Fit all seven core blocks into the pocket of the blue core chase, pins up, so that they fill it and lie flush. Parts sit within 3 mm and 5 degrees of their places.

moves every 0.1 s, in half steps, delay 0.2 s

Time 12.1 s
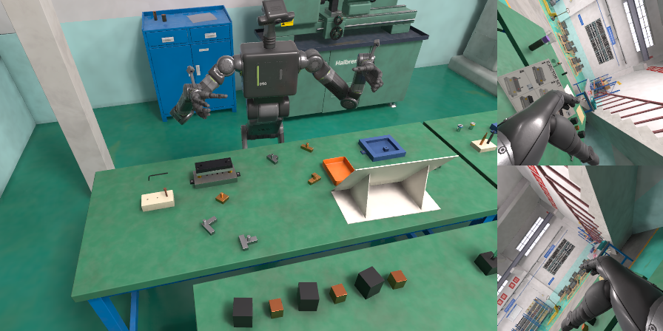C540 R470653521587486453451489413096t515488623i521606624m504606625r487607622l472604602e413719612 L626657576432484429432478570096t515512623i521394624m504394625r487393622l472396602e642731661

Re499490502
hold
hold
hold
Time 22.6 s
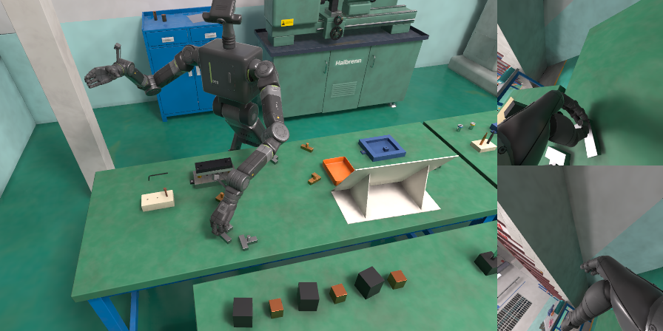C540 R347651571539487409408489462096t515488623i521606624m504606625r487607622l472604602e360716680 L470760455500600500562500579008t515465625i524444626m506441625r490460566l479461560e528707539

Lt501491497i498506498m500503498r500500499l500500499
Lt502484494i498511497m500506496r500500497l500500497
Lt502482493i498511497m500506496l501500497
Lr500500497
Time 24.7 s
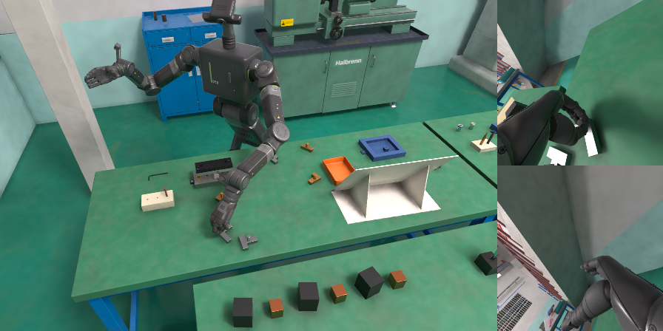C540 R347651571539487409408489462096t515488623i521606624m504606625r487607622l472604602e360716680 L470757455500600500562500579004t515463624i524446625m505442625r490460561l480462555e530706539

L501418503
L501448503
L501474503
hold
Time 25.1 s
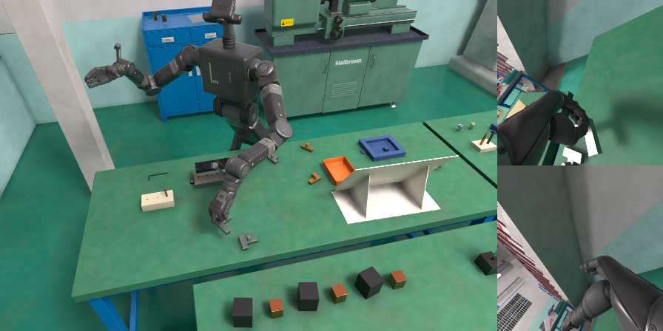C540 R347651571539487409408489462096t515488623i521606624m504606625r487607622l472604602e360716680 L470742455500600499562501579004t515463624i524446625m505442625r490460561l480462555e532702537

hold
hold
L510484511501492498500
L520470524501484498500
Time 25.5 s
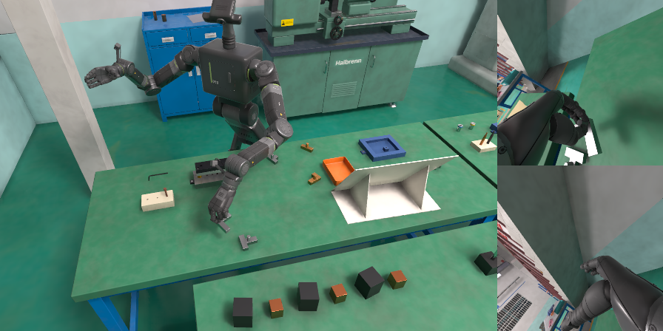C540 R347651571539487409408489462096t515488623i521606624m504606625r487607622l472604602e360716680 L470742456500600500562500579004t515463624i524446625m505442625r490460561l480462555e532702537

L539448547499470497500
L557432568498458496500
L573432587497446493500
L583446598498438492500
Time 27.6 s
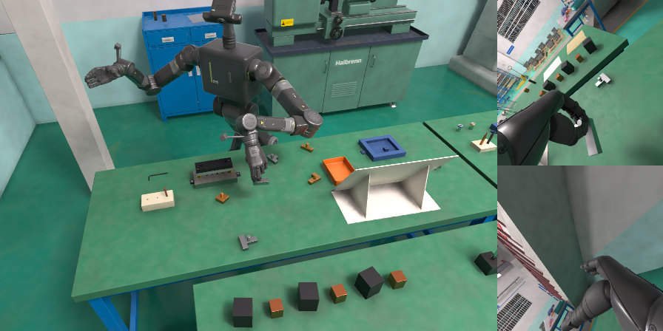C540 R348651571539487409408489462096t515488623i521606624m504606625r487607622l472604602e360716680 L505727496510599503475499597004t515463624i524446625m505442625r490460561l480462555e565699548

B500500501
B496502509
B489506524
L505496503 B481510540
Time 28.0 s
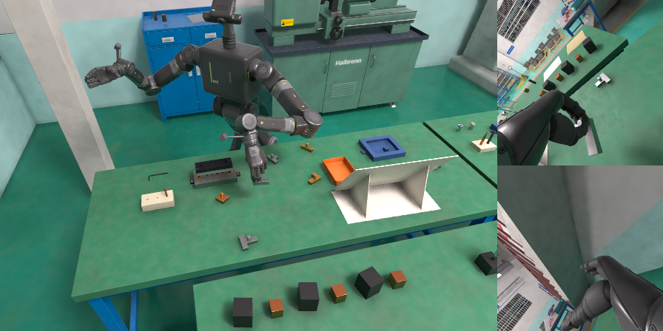C540 R348651570540487409409489461096t515488623i521606624m504606625r487607622l472604602e360716679 L507727496510599504474499597004t515463624i524446625m505442625r490460561l480462555e566699549

B474514554
B470516562
B468517568
B468516568
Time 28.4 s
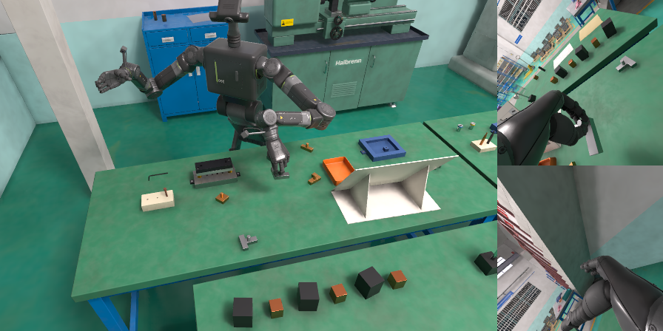C540 R371651558554487417416489448096t515488623i521606624m504606625r487607622l472604602e366716668 L539727509509599505460499592004t515463624i524446625m505442625r490460561l480462555e590699570

B470515564
B475513553
B482510539
B489506524
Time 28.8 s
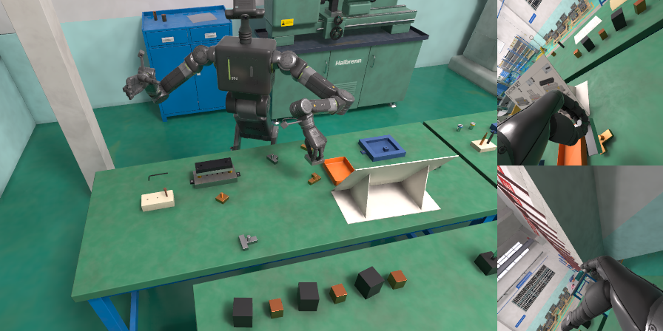C540 R402650548568487428427489433096t515488623i521606624m504606625r487607622l472604602e376716654 L576727531508600506444499583004t515463624i524446625m505442625r490460561l480462555e613699600

B495503511
B496505513
B492511527
B486517544
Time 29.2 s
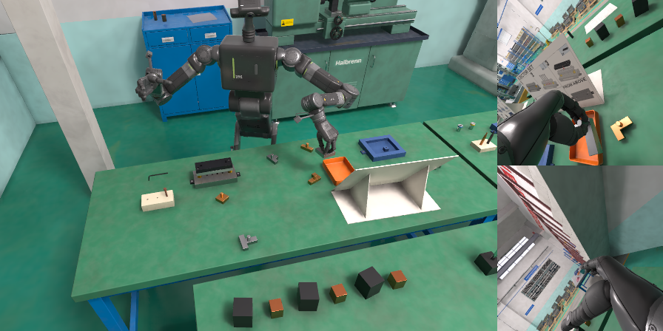C540 R410651545572486432431489429096t515488623i521606624m504606625r487607622l472604602e380716650 L585727538508599507439499579004t515463624i524446625m505442625r490460561l480462555e619699609

B481523556
L513496510499498502500 B478526564
B476527568
B477526567
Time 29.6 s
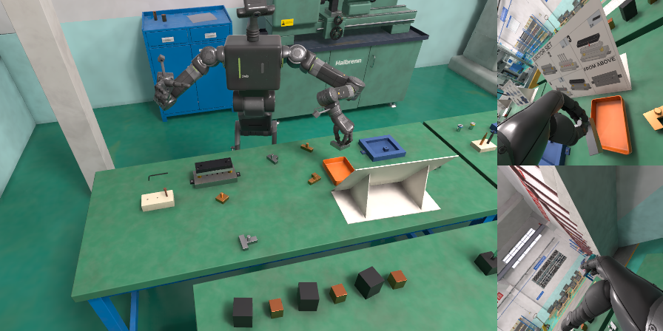C540 R441651539582487444443489419096t515488623i521606624m504606625r487607622l472604602e393716637 L614727559506599508427499568004t515463624i524446625m505442625r490460561l480462555e637699636

B480523559
L492494498 B484519549
B488514537
B493507520
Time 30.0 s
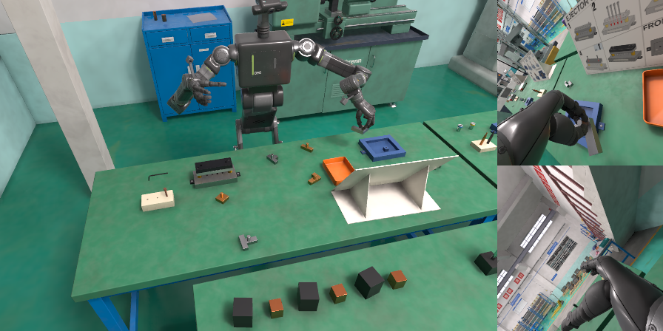C540 R476651538591487460459489410096t515488623i521606624m504606625r487607622l472604602e411716626 L643727589504600509416499554004t515463624i524446625m505442625r490460561l480462555e650699668

hold
hold
hold
hold
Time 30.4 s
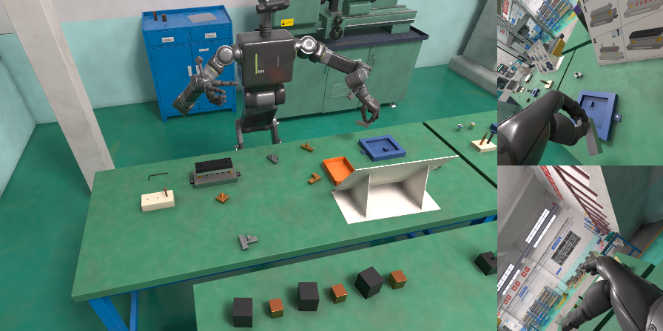C540 R481651538592486463462489408096t515488623i521606624m504606625r487607622l472604602e414716624 L647727595504600509414499551004t515463624i524446625m505442625r490460561l480462555e652699674

hold
hold
hold
hold
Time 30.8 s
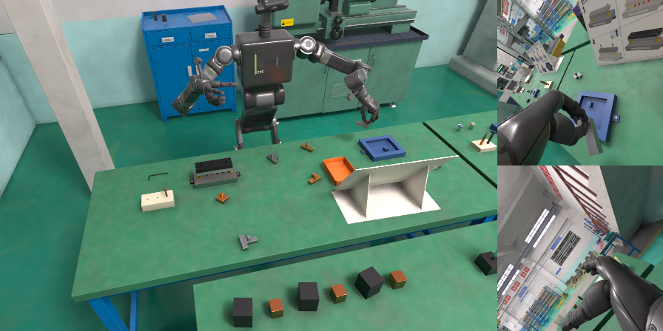C540 R482651538592487463462489408096t515488623i521606624m504606625r487607622l472604602e414716624 L647727595504599509414499550004t515463624i524446625m505442625r490460561l480462555e652699674

hold
L507496500500494500500
L522496499500484500500
L544496497503470499500
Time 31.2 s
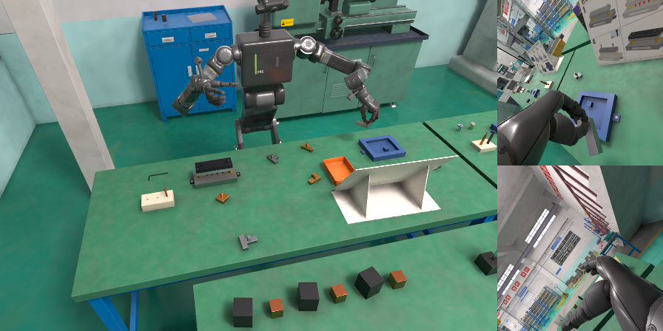C540 R481651538592487463462489408096t515488623i521606624m504606625r487607622l472604602e414716624 L647727595504599509413499550004t515463624i524446625m505442625r490460561l480462555e652699674

L563496496504456500500
L581498493504442500500
L594504492504434500500
L600520490505432499500
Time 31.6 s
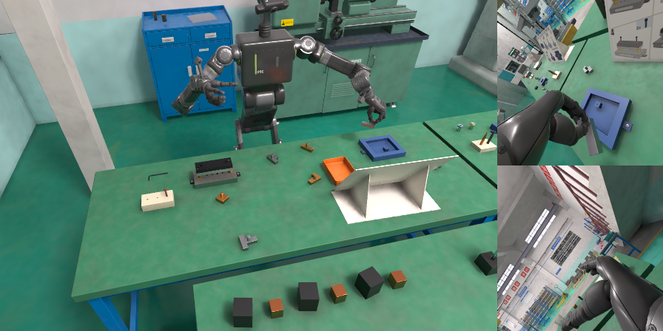C540 R482651538592487463462489408096t515488623i521606624m504606625r487607622l472604602e414716624 L659728594501599512403498523004t515463624i524446625m505442625r490460561l480462555e650700669

L599538492505432499500
L588558495503438499500
L569572498503450499500
L543574498501468498500
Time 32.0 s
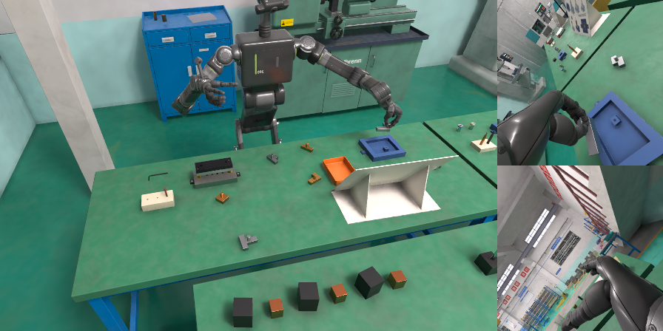C540 R482651538592487463462489408096t515488623i521606624m504606625r487607622l472604602e414716624 L678735592494599514403497478004t515463624i524446625m505442625r490460561l480462555e646701657

L523568500501482498500
L509548501
L502530501
hold
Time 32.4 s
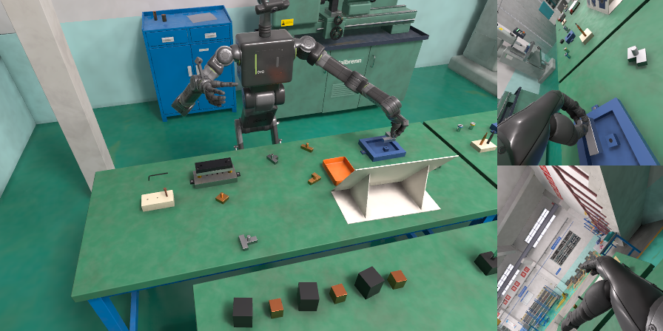C540 R482651538592487463462489408096t515488623i521606624m504606625r487607622l472604602e414716624 L684749592491599514407497463004t515463624i524446625m505442625r490460561l480462555e641704651

L499502502
hold
hold
hold
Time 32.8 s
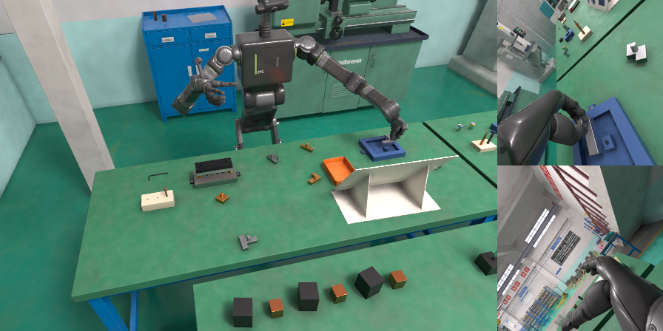C540 R482651538592487463462489408096t515488623i521606624m504606625r487607622l472604602e414716624 L685751592492599514407497463004t515463624i524446625m505442625r490460561l480462555e641704652

hold
hold
L499492502
hold
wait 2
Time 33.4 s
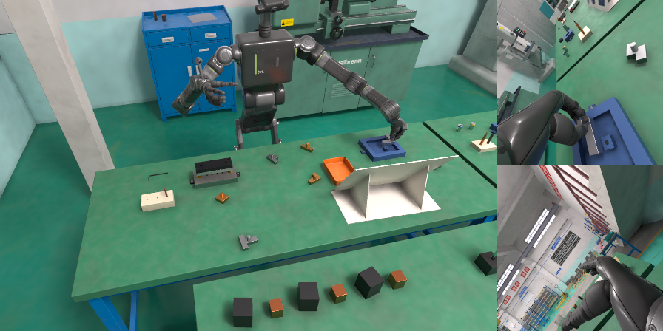C540 R482651538592487463462489408096t515488623i521606624m504606625r487607622l472604602e414716624 L685751592492599514407498463004t515463624i524446625m505442625r490460561l480462555e641704652

hold
L499498502502498501500
L499502502
L499502502
L499502502
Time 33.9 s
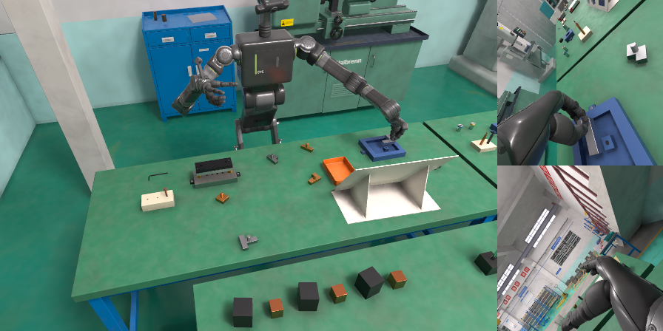C540 R482651538592487463462489408096t515488623i521606624m504606625r487607622l472604602e414716624 L685751592491599514407497462004t515463624i524446625m505442625r490460561l480462555e640704651

L499504502
L499506502
L499506502
L499506502
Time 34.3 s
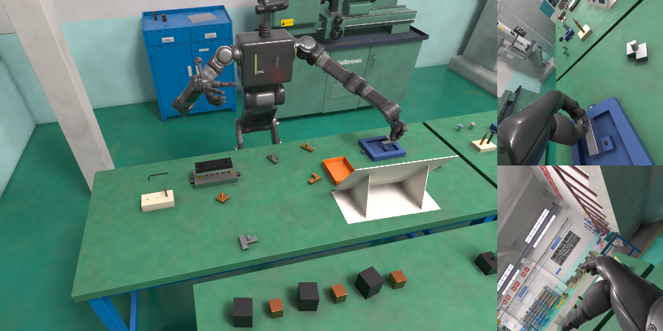C540 R482651538592487463462489408096t515488623i521606624m504606625r487607622l472604602e414716624 L685753592491599515408497462004t515463624i524446625m505442625r490460561l480462555e640705651

L499508502
L499508502
L499506502
L501504503
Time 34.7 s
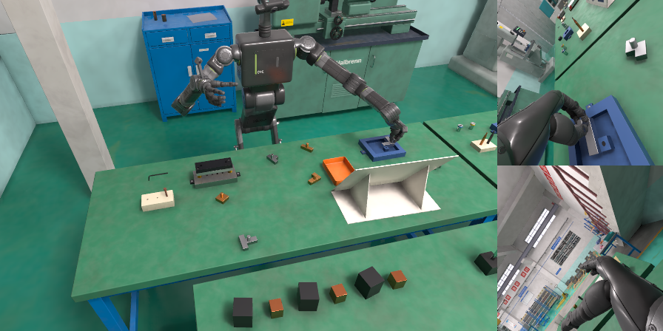C540 R482651538592487463462489408096t515488623i521606624m504606625r487607622l472604602e414716624 L685755592491599515407497462004t515463624i524446625m505442625r490460561l480462555e640706650

L501502503
L501500503
hold
hold
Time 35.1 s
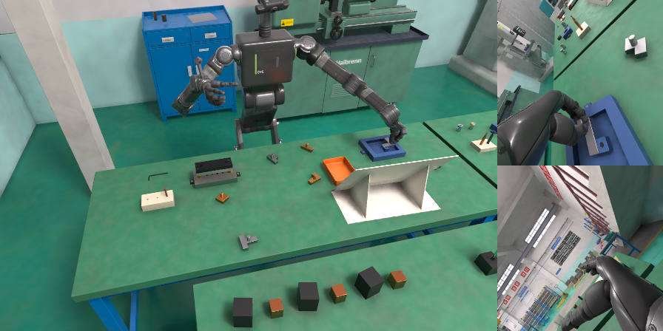C540 R482651538592487463462489408096t515488623i521606624m504606625r487607622l472604602e414716624 L685757592491599515407497462004t515463624i524446625m505442625r490460561l480462555e639706650

Lt502488496i498506498m500506498l499500500
L499494502t501496499i499502499m500502499l499500500
Lt500501500i500499500m500499500l501500500
Lt500501500i500499500m500499500l501500500
Lt500502500i500498500m500498500
Lt500502500i500498500m500498500
Lt500505499i500494499m500495499r500500501l500500501
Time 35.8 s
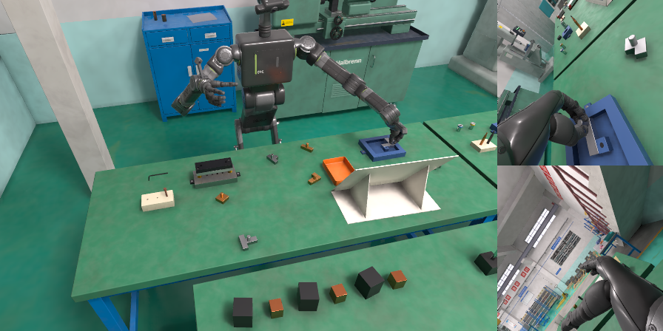C540 R482651538592487463462489408096t515488623i521606624m504606625r487607622l472604602e414716624 L685757592491599514407497462008t515465624i525444626m505440626r490460561l479462555e639706650

Lt500504500i500492499r500500502l500500502
Li499494500m501498500
L499492502t500504500i499494500m501497500r500500502l500500502e506492501
L499482502t500505500i499495500m501496500r500500502
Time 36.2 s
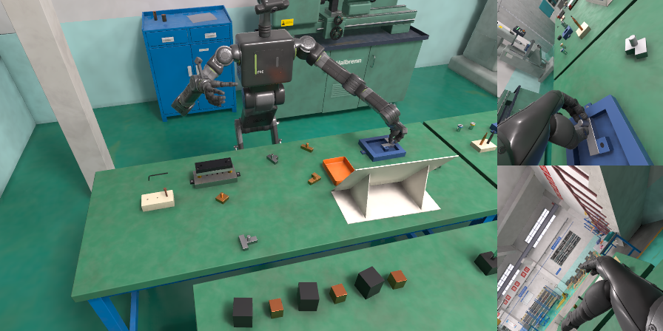C540 R481651538592487463462489408096t515488623i521606624m504606625r487607622l472604602e414716624 L685757592491599515408497462018t515469624i524438625m505435625r490460562l479462556e639706650

L496462500500502500500i500496500r500500502
L486442496499504502500r500500502l500499501
L467432485493512493500r500500502
L441436473483522482500l500499501
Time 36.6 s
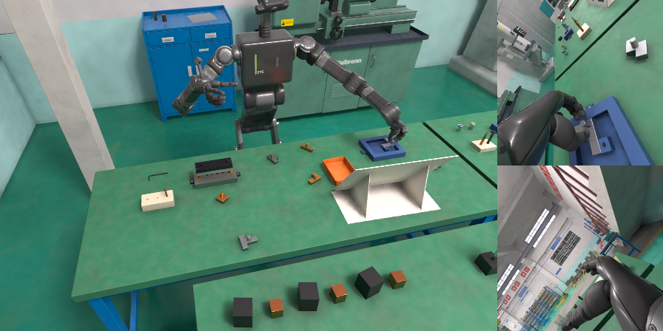C540 R482651538592487463462489408096t515488623i521606624m504606625r487607622l472604602e414716624 L685752592491599515407497463027t515474624i524432625m506432625r490460564l479462558e641703651

L411452462473534472500l500500501
L386466449462544463500l500500501
L371478442457548460500e498534538
L363486437452552459500e493532526
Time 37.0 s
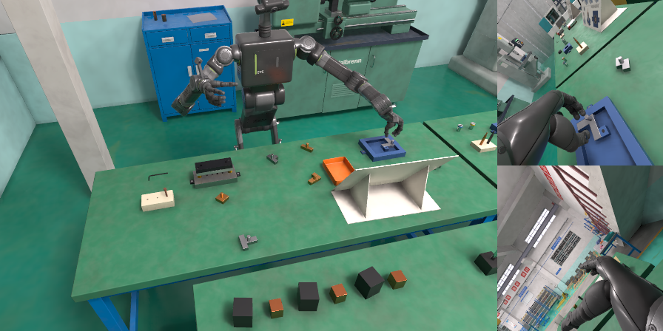C540 R481651538592487463462489408096t515488623i521606624m504606625r487607622l472604602e414716624 L673741585506600501402507479028t514474624i524432625m506431625r490460566l478461559e643707659

L363488437453552462500e486532515
L365492437456550464500e479534504
L366494435460550469500e473532491
L369496434469550474500e472528481
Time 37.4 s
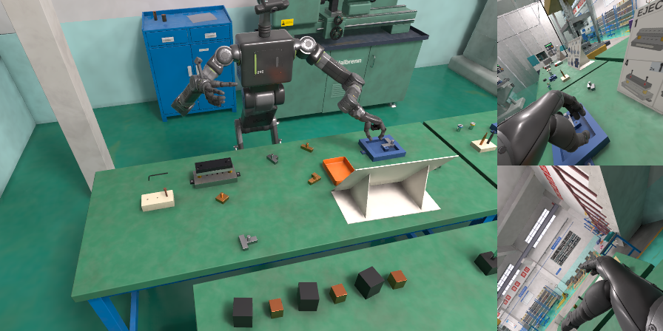C540 R481651538592487463462489408096t515488623i521606624m504606625r487607622l472604602e414716624 L647738571527590465405532507028t514474624i524432625m506431625r490460566l478461559e641714662

L372498433479550480500e468524471
L371498431489550484500e467516461
L374500430500550488500e465506453
L372500429511550490500e463498442
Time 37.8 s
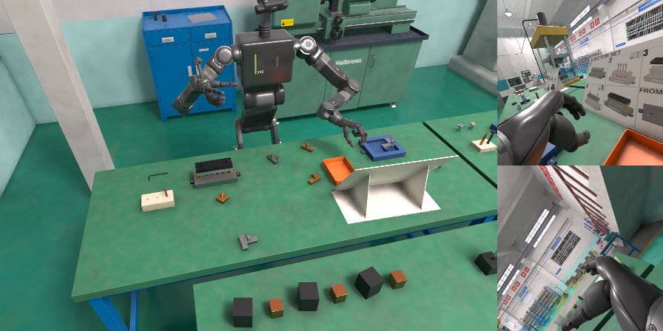C540 R481651538592487463462489408096t515488623i521606624m504606625r487607622l472604602e414716624 L621737557525576440419550530028t514474624i524432625m506431625r490460566l478461559e634718656

L373502427523550493500e460486431
L374504426535550493500e455476421
L390510431543546496500e451466416
L405518440550540498500e445460417
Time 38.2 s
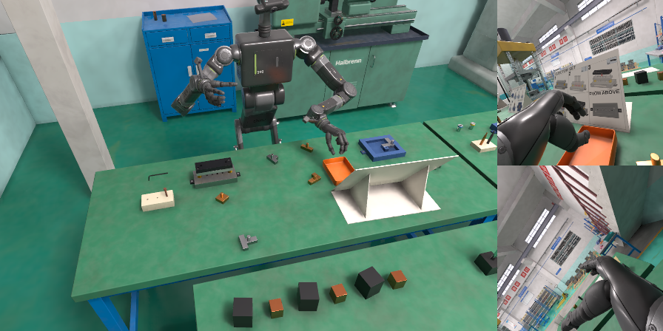C540 R481651538592487463462489408096t515488623i521606624m504606625r487607622l472604602e414716624 L595738543510581442437550559028t514474624i524432625m506431625r490460566l478461559e626716643

L432534454557530499500e444460426
L458548469558518500500e441464436
L482554484556510501500
L495544492547504500500
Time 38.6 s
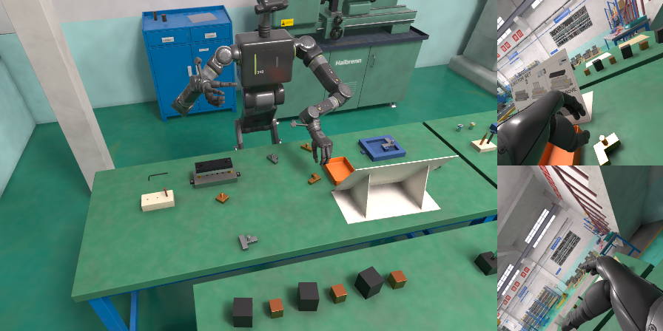C540 R481651538592486463462489408096t515488623i521606624m504606625r487607622l472604602e414716624 L577744533501596471456526586028t514474624i524432625m506431625r490460566l478461559e615709628

L502528497532500501500
L502512501516500500500
hold
hold
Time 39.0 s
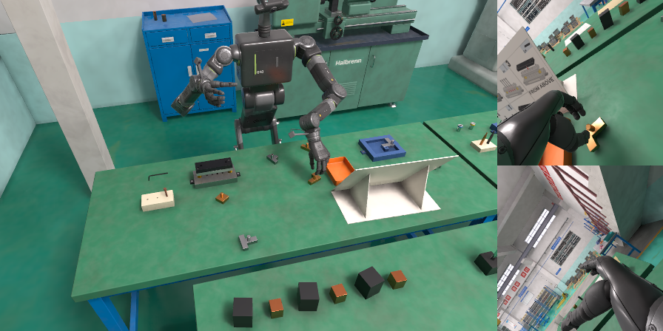C540 R481651538592487463462489408096t515488623i521606624m504606625r487607622l472604602e414716624 L575752532500600500458501591028t514474624i524432625m506431625r490460566l478461559e607706622

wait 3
L502498501
L504498500
hold
hold
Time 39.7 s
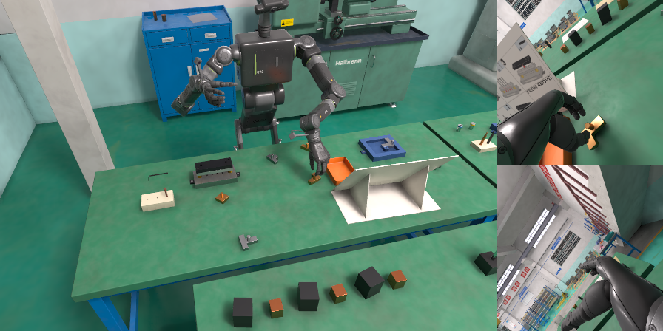C540 R481651538592486463462489408096t515488623i521606624m504606625r487607622l472604602e414716624 L575752532500600500458500591028t514474624i524432625m506431625r490460566l478461559e607706622

hold
L501512503t501498500i500502500m500502500
L501524503t501496500i500504500m500504500
L500534504m500504500
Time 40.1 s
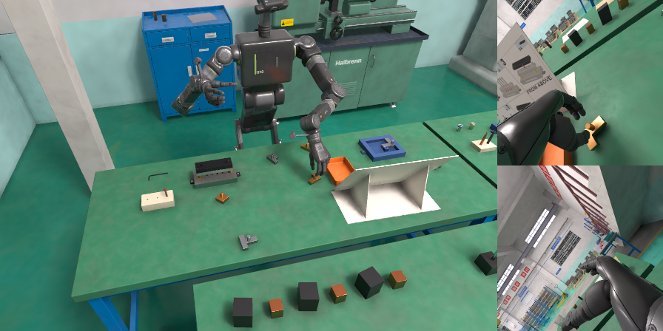C540 R481651538592487463462489408096t515488623i521606624m504606625r487607622l472604602e414716624 L576753532500600500458500591027t515474624i524432625m506432625r490460566l478461559e607706622

L502532504t500497500i500504500m500504500
L502524504t500497500i500504500m500504500
L501514503499500502500i500504500m500504500
Lt500497500i500504500m500505500
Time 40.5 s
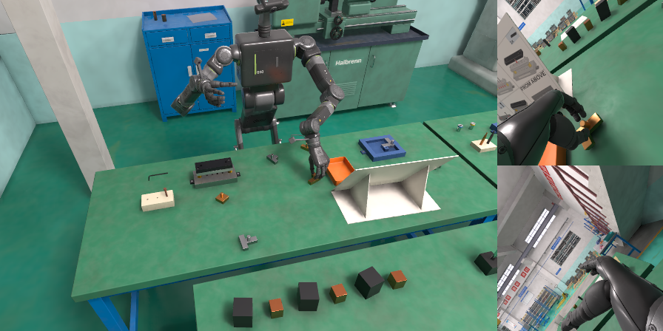C540 R481651538592487463462489408096t515488623i521606624m504606625r487607622l472604602e414716624 L576759532500600500458500591018t515470624i524437625m506437625r490460566l478461559e606709623

Lt500497500i500504500m500505500
L502498501t500497500i500504500m500505500
Lt500497500i500505500m500499500
Lt499499500i500505500m500499500
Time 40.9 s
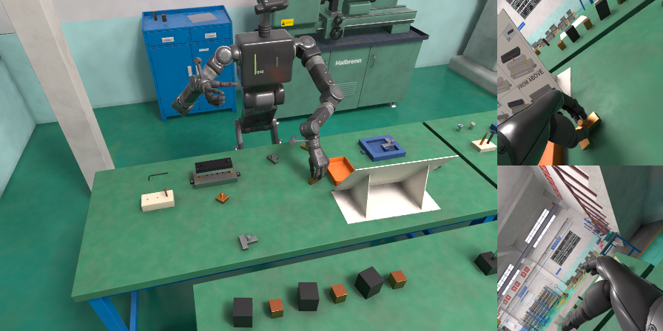C540 R481651538592487463462489408096t515488623i521606624m504606625r487607622l472604602e414716624 L576760532500600500458500591009t516466624i524442625m506442626r490460566l478461559e606709624

Lt499500500i500502500m500501500
Lt500493498i499503499m500505499r500500499
Lt502488496i498504497m500507497r500500497l501499497
Lt502486495i498506497m499507496
Lt502486495r500500497
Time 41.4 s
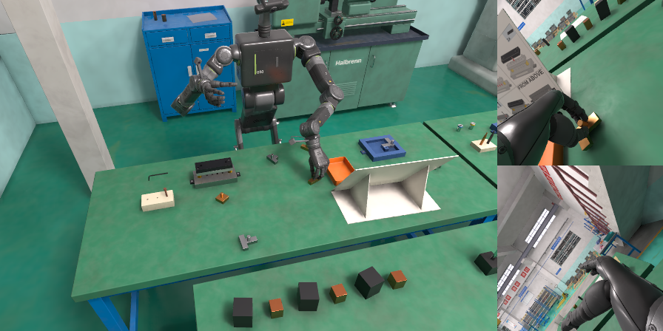C540 R481651538592487463462489408096t515488623i521606624m504606625r487607622l472604602e414716624 L575760532500600500458500591007t515465624i524445626m506442626r490460566l478461559e606709623

Lm499507497r500500497l501500498
Li499507498l501502498
hold
Ll501501499
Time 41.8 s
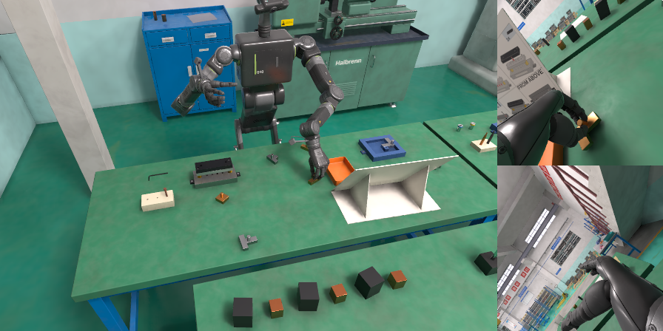C540 R481651538592487463462489408096t515488623i521606624m504606625r487607622l472604602e414716624 L575761532500600500458500591005t515464623i523444625m506443625r490460562l479461556e606709624

hold
Lm500506498
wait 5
L501490503
L501478503
L502456501
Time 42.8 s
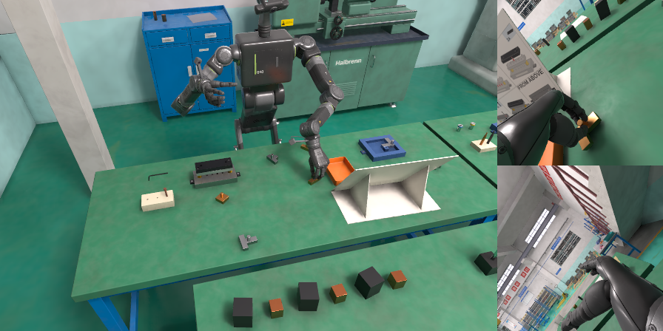C540 R481651538592487463462489408096t515488623i521606624m504606625r487607622l472604602e414716624 L575760532500600500458500591005t515464624i524445625m506443625r491460561l480462554e606709624

L502440501
L501428503e512470488
L502436504e510470487
L502456504
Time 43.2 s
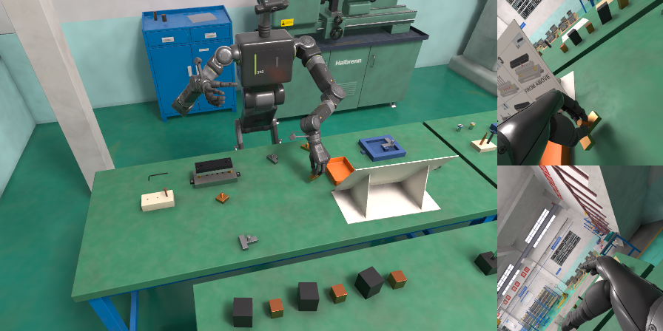C540 R481651538592486463462489408096t515488623i521606624m504606625r487607622l472604602e414716624 L575751532500600500458500591005t516464623i524445625m506443626r491460561l480462554e608706622

hold
hold
L502496501
hold
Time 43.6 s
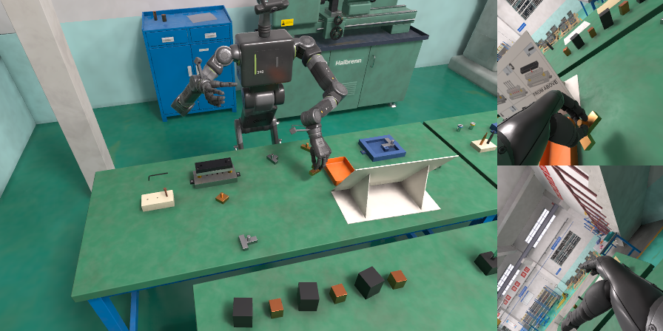C540 R481651538592487463462489408096t515488623i521606624m504606625r487607622l472604602e414716624 L576746532500600500458500591005t516464623i524445625m506443626r491460561l480462554e609703622

L501490503
L502478504
L514464511
L531450522501504498500
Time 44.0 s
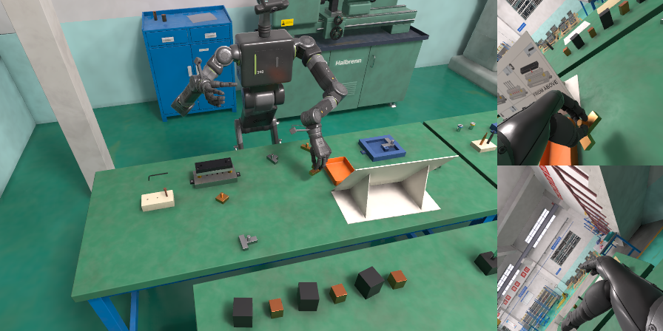C540 R481651538592487463462489408096t515488623i521606624m504606625r487607622l472604602e414716624 L576745532500600500458500591005t516464623i524445625m506443626r491460561l480462554e609703622

L556452539501508498500
L582466554501512498500
L601486569501514498500e597498568
L611492575501514498500e602494583
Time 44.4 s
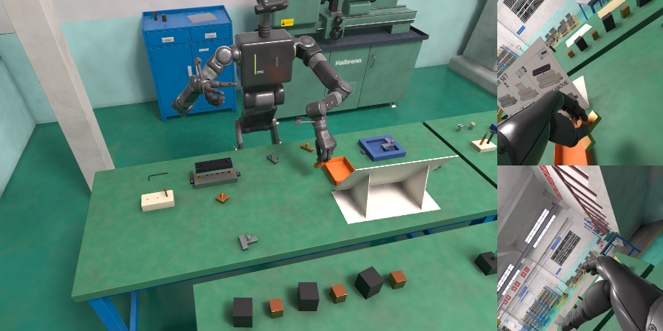C540 R481651538592486463462489408096t515488623i521606624m504606625r487607622l472604602e414716624 L585737538501600500463500593005t516464623i524445625m506443626r491460561l480462554e619701627

L615496577501516498500e596490592
L616496578501516498500e588488601
L613496576501516498500e578482602
L612496578499516497500e570474604
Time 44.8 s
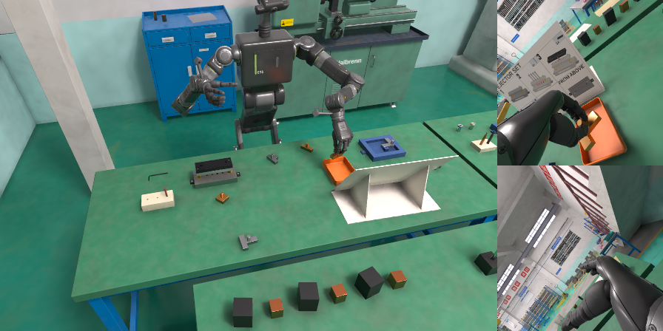C540 R481651538592487463462489408096t515488623i521606624m504606625r487607622l472604602e414716624 L608737553503600500473501596005t516464623i524445625m506443626r491460561l480462554e639700645

L614496579499516497500
L615494577499516497500
L615496577502516497500
L612496578501516498500
